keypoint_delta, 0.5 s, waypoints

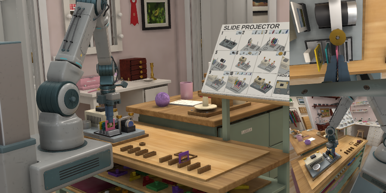R -171 400 1800, 0 100 0, 68 0 -73, 2. Base. Camera 505, -1 17 99, 100 5 0

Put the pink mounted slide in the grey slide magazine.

R500513499503499497496499503 B500500500
